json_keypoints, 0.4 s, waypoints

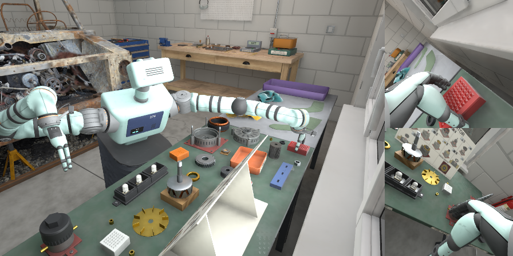R 388 -390 168, -12 0 -99, 99 0 -12, 81, tips 13 -10 103, 18 89 104, 3 90 105. L 672 583 29, 0 0 -100, 28 -96 0, 76, tips 13 5 105, 20 -83 105, 5 -84 105. Base. Camera 1171 -447 606, -72 54 -43, 59 80 1
{"right": {"points": [403.4, -389.7, 287.4, 338.5, -389.7, 174.7, 438.3, -389.6, 162.1], "thumb": [12.6, -10.4, 103.3], "index": [17.8, 89.0, 104.3], "middle": [3.4, 89.6, 105.3]}, "left": {"points": [672.3, 583.0, 148.8, 685.3, 537.4, 28.6, 658.9, 629.4, 28.9], "thumb": [12.7, 4.6, 104.9], "index": [19.8, -83.4, 105.2], "middle": [5.3, -84.0, 105.4]}, "base": [0.0, 0.0, 0.000]}

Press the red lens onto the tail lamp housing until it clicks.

{"right": {"points": [403.2, -389.7, 287.5, 338.2, -389.8, 174.8, 438.1, -389.7, 162.2], "thumb": [12.6, -10.3, 103.3]}, "left": {"points": [672.6, 583.5, 141.5, 685.7, 537.9, 21.3, 659.3, 629.7, 21.6], "thumb": [12.9, 4.9, 104.9], "index": [19.8, -84.0, 105.6], "middle": [5.3, -83.2, 105.0]}}
